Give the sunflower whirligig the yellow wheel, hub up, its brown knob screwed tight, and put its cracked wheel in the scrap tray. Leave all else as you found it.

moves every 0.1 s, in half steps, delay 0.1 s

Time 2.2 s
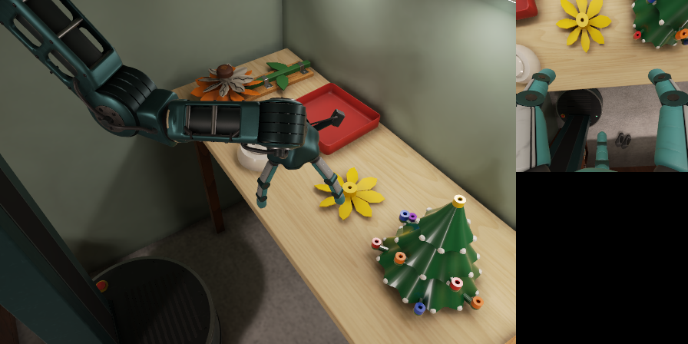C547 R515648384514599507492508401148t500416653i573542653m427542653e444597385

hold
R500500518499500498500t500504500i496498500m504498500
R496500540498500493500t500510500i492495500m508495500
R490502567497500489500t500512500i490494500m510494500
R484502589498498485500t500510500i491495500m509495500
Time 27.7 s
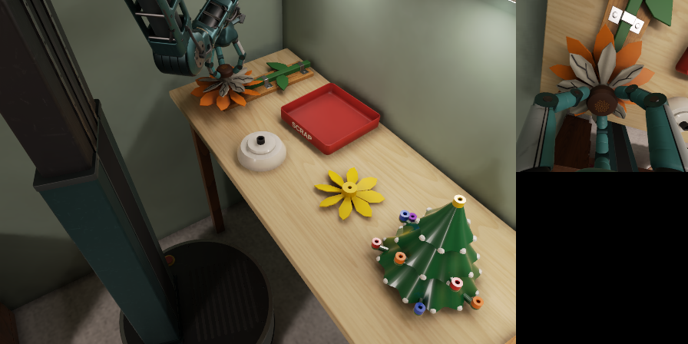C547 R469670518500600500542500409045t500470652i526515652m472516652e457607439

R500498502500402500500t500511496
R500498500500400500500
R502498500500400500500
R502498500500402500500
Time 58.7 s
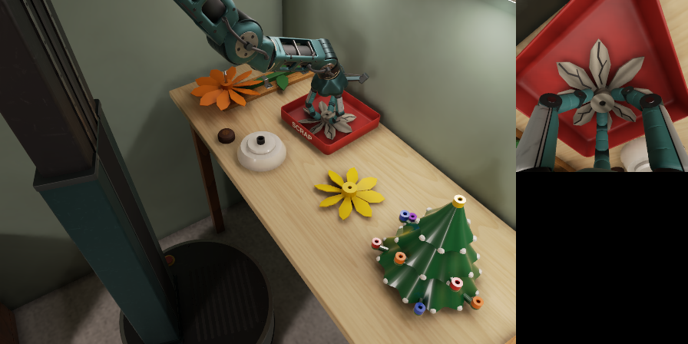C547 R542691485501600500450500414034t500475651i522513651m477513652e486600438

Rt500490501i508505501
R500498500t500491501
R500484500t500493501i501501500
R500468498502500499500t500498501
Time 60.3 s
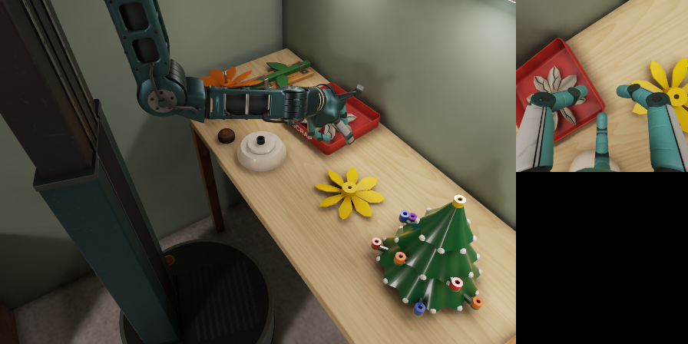C547 R546677444543589515458534416052t500466652i530517653m470517653e451611414

R513500421483502520500
R512498433485502529500
R511498437487502534500
R509500440489500536500
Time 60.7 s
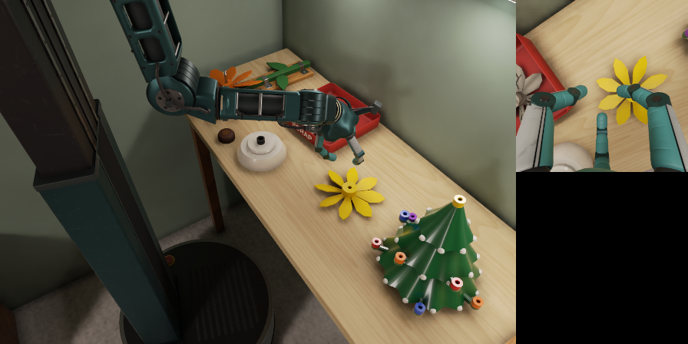C547 R547677430528596506453519414052t500466652i530517653m470517653e457611414

R510504443491500535500
R510508445493500529500
R506514458497500522500
R504520476499500514500
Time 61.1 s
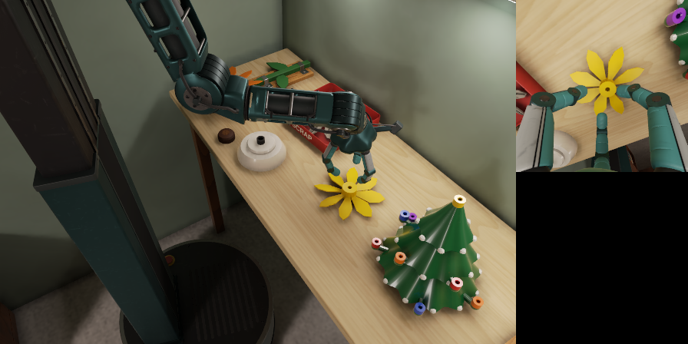C547 R548679416503600501451502413052t500466652i530517653m470517653e474608411

R502514490498500508500
hold
hold
hold
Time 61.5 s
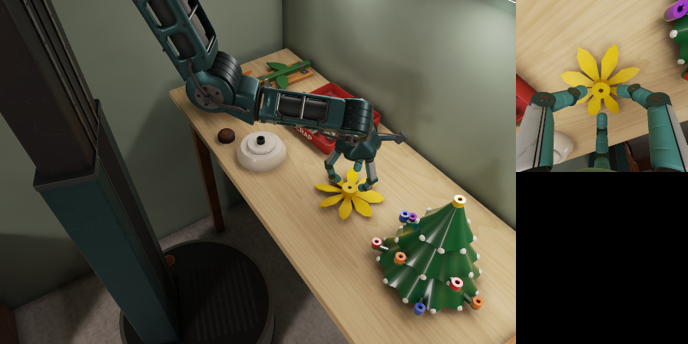C547 R548681415500600500451500413052t500466652i530517653m470517653e477607410

R498514501
R498528501
R500536502
R500540502
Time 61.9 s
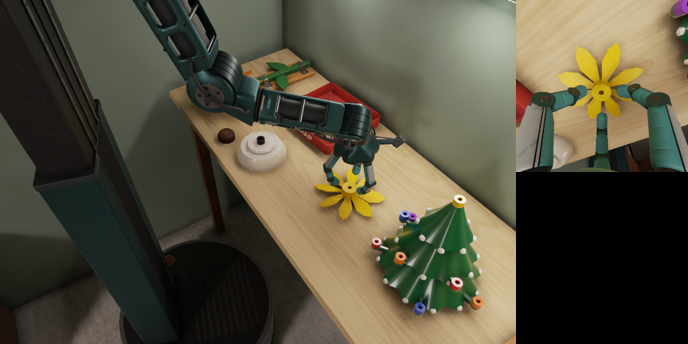C547 R548686415500600500451500413052t500466652i530517653m470517653e478606410

R500534502
R500524502t500503500i497499500m503498500
R500512500t500508500i493496500m508495500
R500504500500498498500t500512500i490494500m511494500
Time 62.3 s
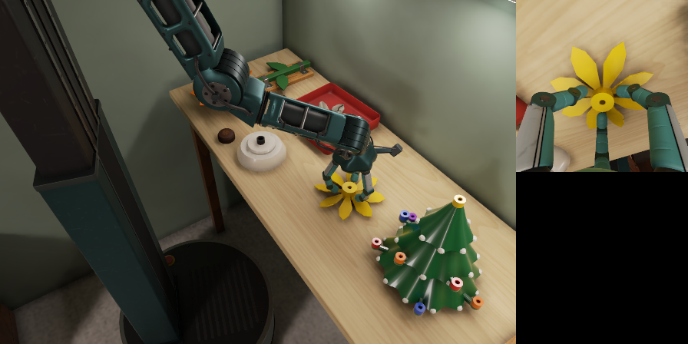C547 R548691416500600500451500413046t500469652i528516653m473516653e481605410

Rt500512500i489494500m510494500
R500502500500498500500t500505499i494496498m506496498
Rt500514493i481489490m518489490
Rt500526485i467481477m532482477
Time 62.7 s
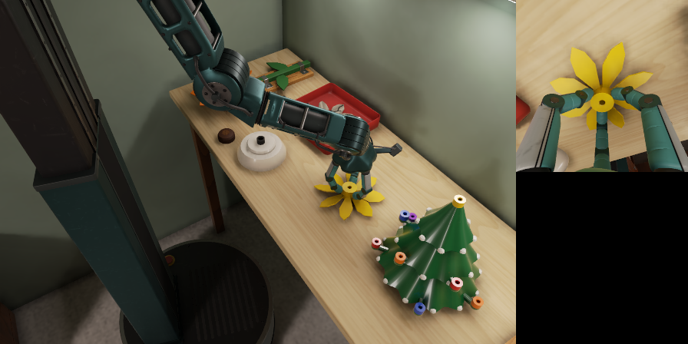C547 R548692416500600500452500412031t500476653i521512653m480511653e481605409

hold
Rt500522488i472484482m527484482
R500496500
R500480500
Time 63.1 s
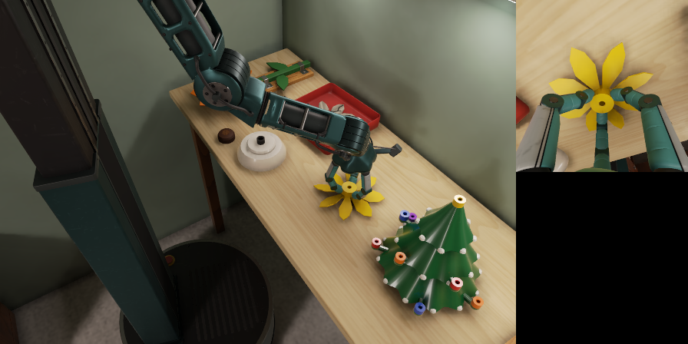C547 R548692416500600500452500412028t500478651i520512652m481511651e481605409

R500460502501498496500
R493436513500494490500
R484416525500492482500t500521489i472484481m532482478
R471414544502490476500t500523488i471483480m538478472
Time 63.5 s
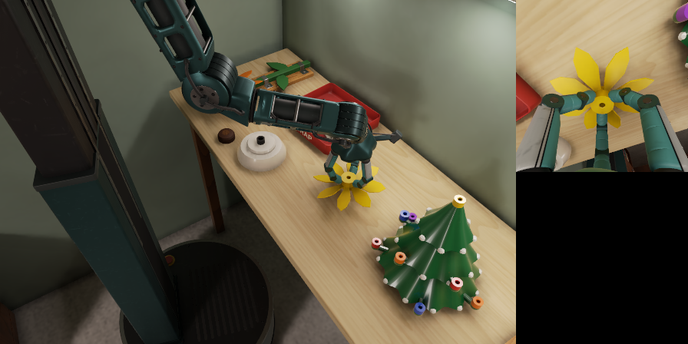C547 R548681418506600500455503411026t500481650i517510650m478513653e474607411

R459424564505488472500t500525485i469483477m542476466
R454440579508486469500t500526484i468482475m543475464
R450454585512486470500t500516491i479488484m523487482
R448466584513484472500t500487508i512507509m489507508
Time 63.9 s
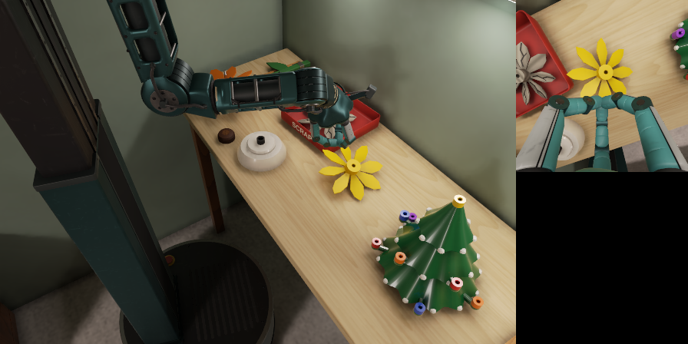C547 R539666432527596505465515408000t500493644i505503643m495503644e454611414

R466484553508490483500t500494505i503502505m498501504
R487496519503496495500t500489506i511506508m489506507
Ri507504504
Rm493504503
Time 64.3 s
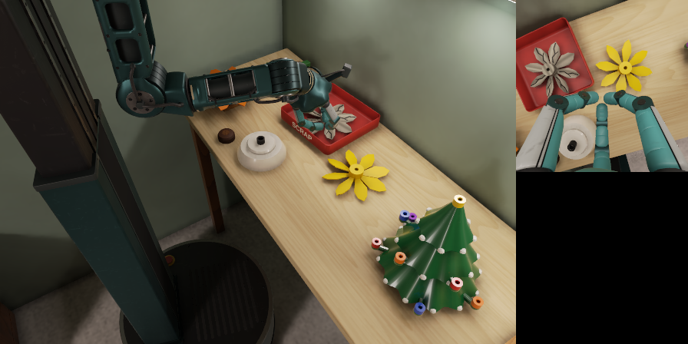C547 R534662442537592512473523406013t500484651i512507651m488507651e442611414

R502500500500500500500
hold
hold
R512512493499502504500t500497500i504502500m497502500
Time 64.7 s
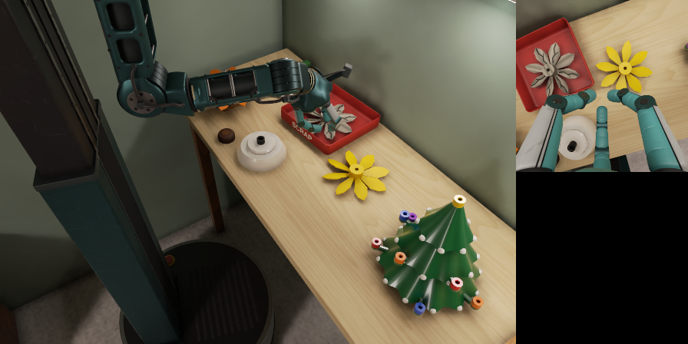C547 R534662442537592512473523406021t500481653i516509652m483510652e442611414

R528526486497502512500t500491500i508505500m492504500
R545540478495504519500t500486500i513507500m488507500
R556550473493506527500t500488500i511506500m489506500
R561554472492508531500
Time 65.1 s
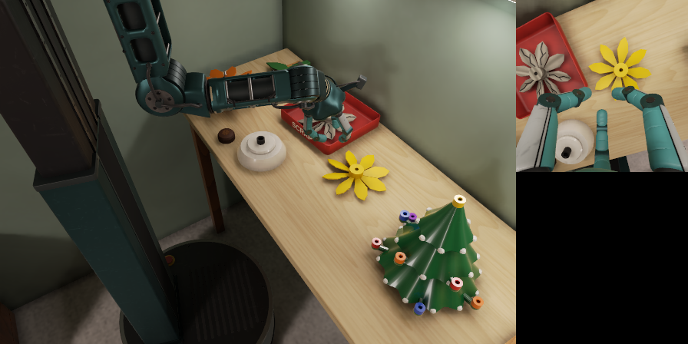C547 R542670437524597508467516407046t500468653i527515652m473516652e457611414

R561554472490510531500
R552552474491508527500
R543550478492506523500
R526542486494504515500
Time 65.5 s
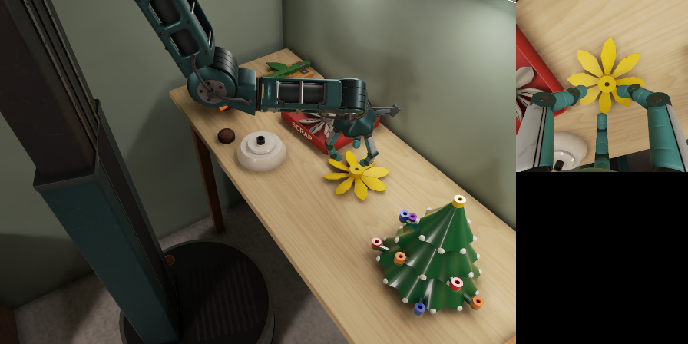C547 R553682431503600501460503409052t500466653i530517652m470517652e481605414

R512532495496502507500
R500528498
R498526500
R498526501
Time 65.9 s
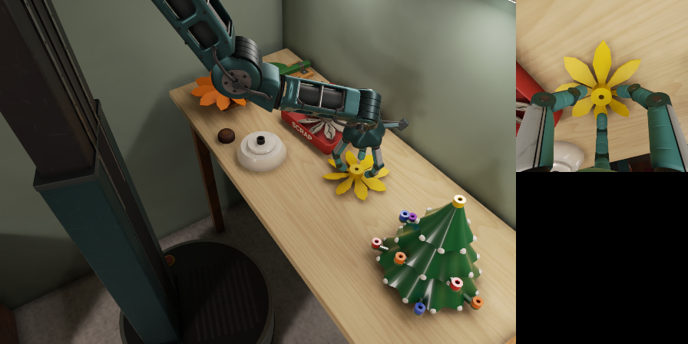C547 R555689430500600500459500409052t500466653i530517652m470517652e488602414

R500522500t500503500i498499500m502499500
R502512500t500509500i493496500m507496500
R500504500500498500500t500513500i490494500m510494500
Rt500512500i490494500m510494500
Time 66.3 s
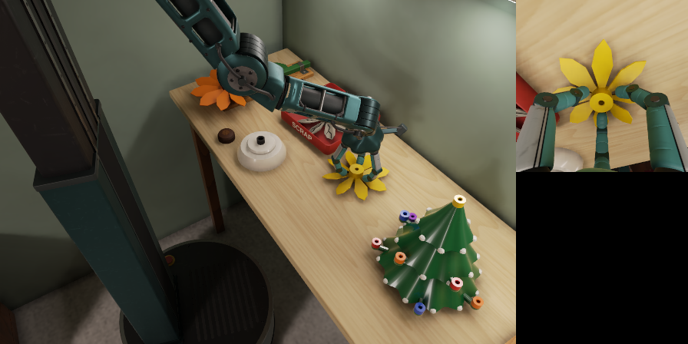C547 R555691430500600500459500409039t500473653i525514653m475514653e490601414

R498502500500498500500t500506500i495497500m505497500
Rt500499500m500500499
Rt500513494i484491492m517490492
Rt500526486i470483480m531482480
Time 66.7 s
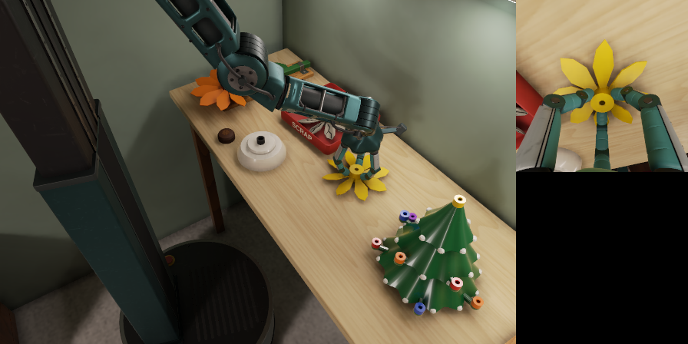C547 R555691430500600500460500408032t500477653i521512653m478513653e490601414

Rt500535479i461477468m540477469
R500498500t500534479
R500482500
R500462502500498498500
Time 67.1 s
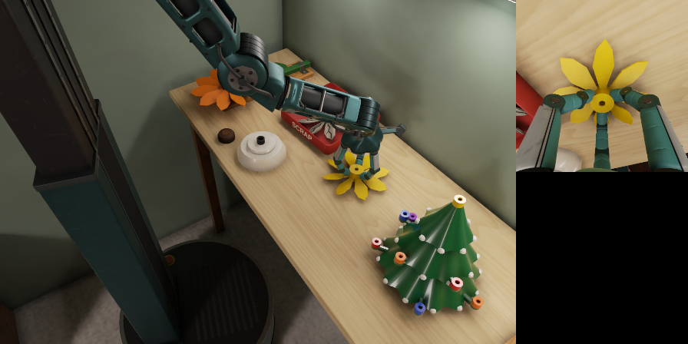C547 R555690430500600500460500408027t500479652i519511652m480511652e489602414

R495438505502496492500
R487420511503494486500
R469416525505492479500
R453422542507490473500
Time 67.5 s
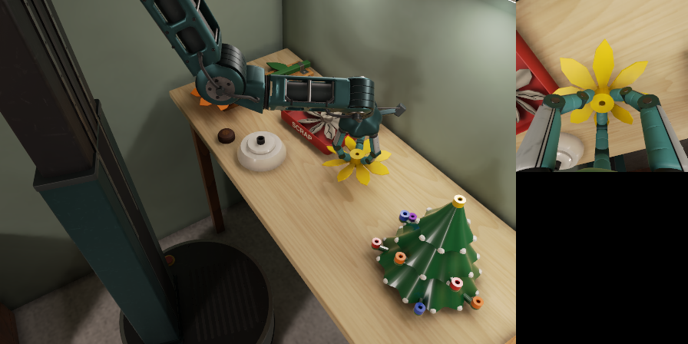C547 R552675433511599502465506407027t500479652i519511652m480511652e474608415

R439436555510488469500
R431450563512488468500
R427462569515488471500
R425472570516486475500
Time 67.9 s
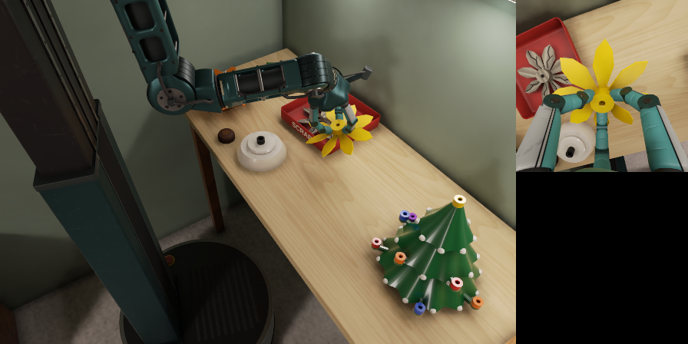C547 R538663447532594512476520405027t500479652i519511652m480511652e450611414

R425480570514484483500
R425486572515484491500
R426490573513484499500
R426494573509482504500
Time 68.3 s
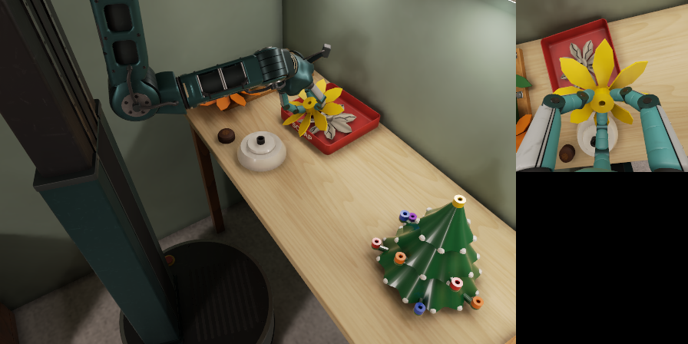C547 R522659463538589525489531406027t500479652i519511652m480511652e437610409

R426496573507482506500
R426500573506482508500
R426500573506482510500
R426498573501484513500
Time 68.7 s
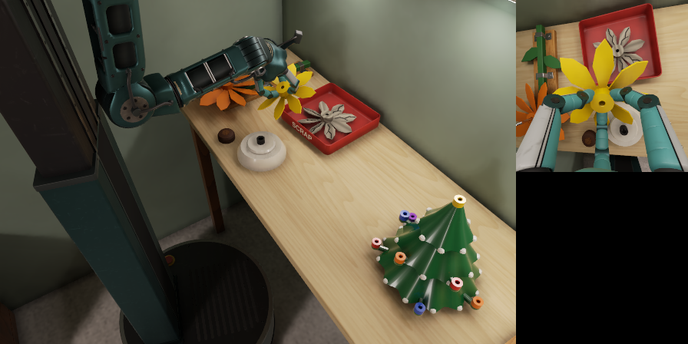C547 R506659480529590533500535406027t500479652i519511652m480511652e437609404

R428498575494484517500
R427498577485484519500
R427500577479486519500
R427500577475486519500
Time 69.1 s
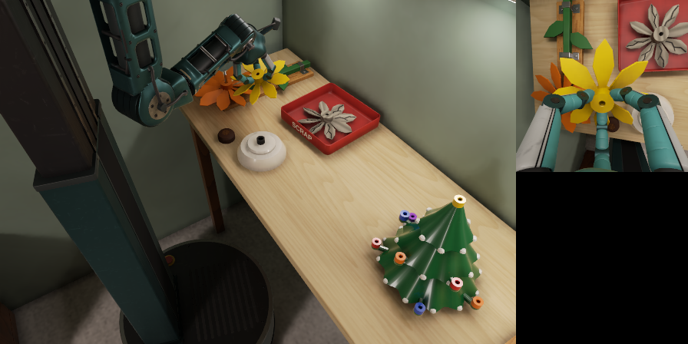C547 R492658494516595528506527404027t500479652i519511652m480511652e444610406

R427498577471488518500
R426498576471490516500
R431502572475490510500
R440506561480492507500
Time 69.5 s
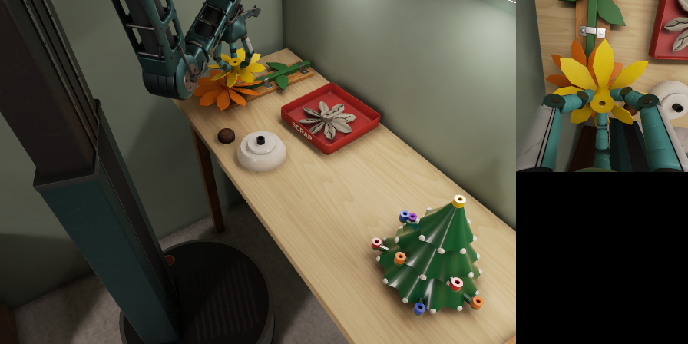C547 R474659512502600506513505401027t500479652i519511652m480511652e455610429

R459512539489494503500
R481518518495498503500
R493514502
R500504500
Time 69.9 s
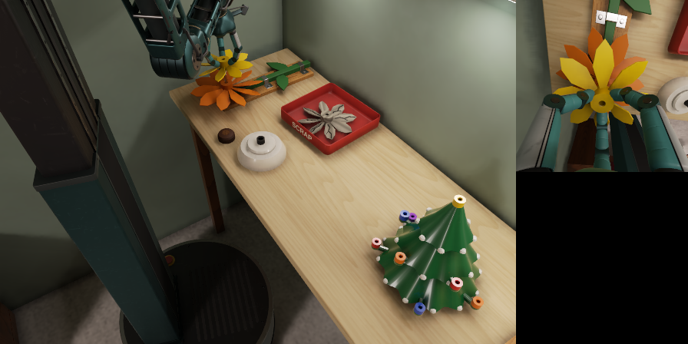C547 R468662518500600499515499401027t500479652i519511652m480511652e455608437

hold
hold
R500500500
R500504500i463477469m538477470
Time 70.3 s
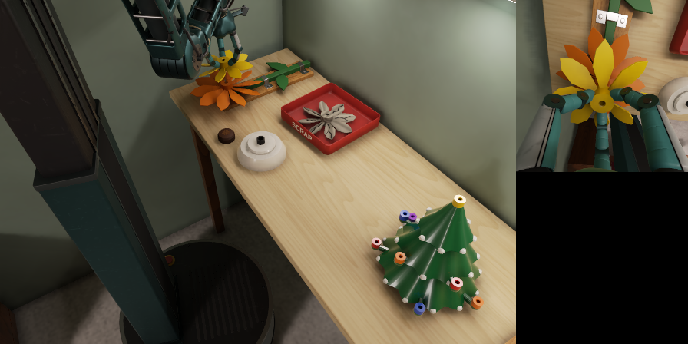C547 R468662518500600500515500401027t500479652i519511652m480511652e456608437

R500508500i463477469m538477470
R500510500i463477469m538477470
R500510500i463477469m538477470
R500510500i463477469m538477470
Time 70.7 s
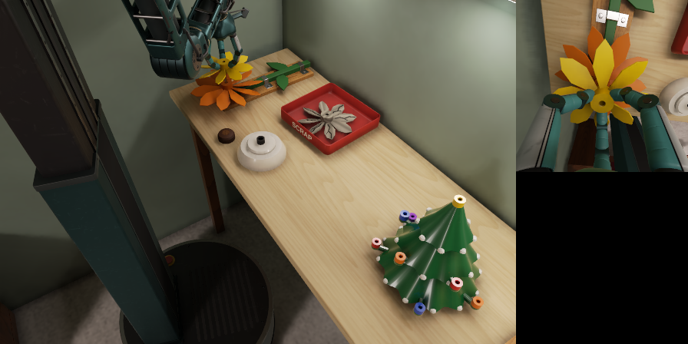C547 R468664518500600500515500401027t500479652i519511652m480511652e456608436

R500510500i463477470m538477470
R500510500i463477470m537477470
R500510500i463477469m537477470
R500510500i463477469m537477470
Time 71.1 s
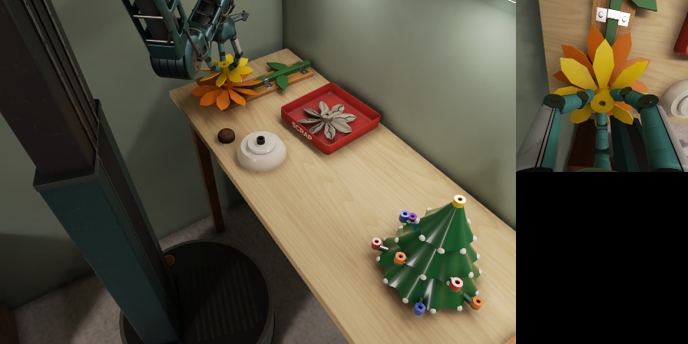C547 R468667518500600500515500401027t500479652i519511652m480511652e456608436

R500510500i463477469m537477470
R500510500i463477470m537477470
R500510500i463477470m537477470
R500510500i463477469m537477470
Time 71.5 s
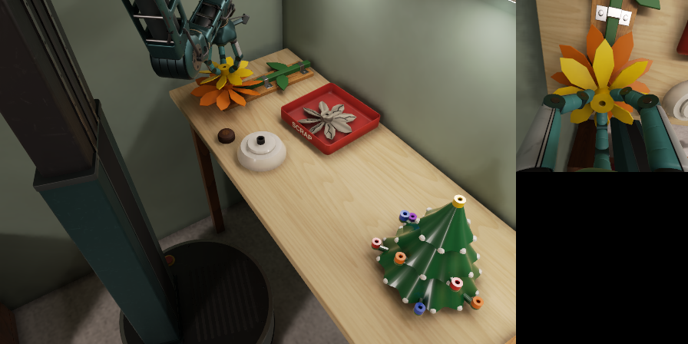C547 R468669518500600500515500401027t500479652i519511652m480511652e456608437

R500510500i463476469m537477470
R500510500i463476470m537477470
R500510500i463476470m537477470
R500510500i463476469m537477470
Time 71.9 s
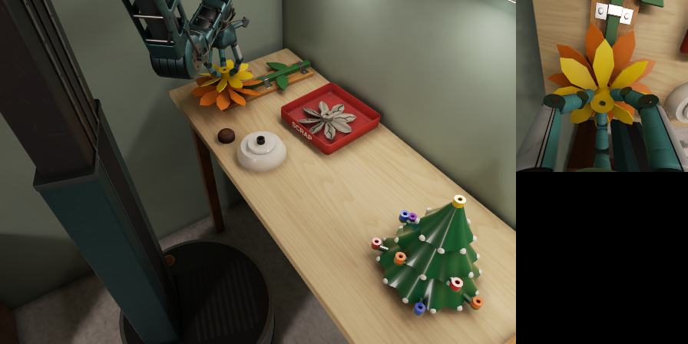C547 R468671518500600500515500401027t500479652i519511652m480511652e456608437

R500510500i463476469m537477470
R500510500i463476469m537477470
R500510500i463476470m537476470
R502510500i463476470m537476470
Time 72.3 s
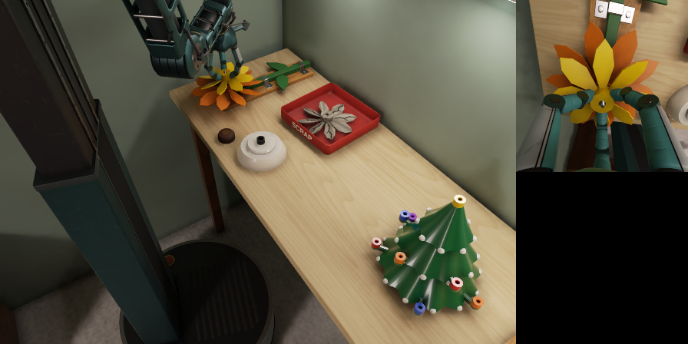C547 R468674518500600500515500401027t500479652i519511652m480511652e456608437

R502510500t500533479i463476470m537476470
R500506500i463476469m537476470
R500502500500498498500i463476469m537476469
Ri463476469m537476469
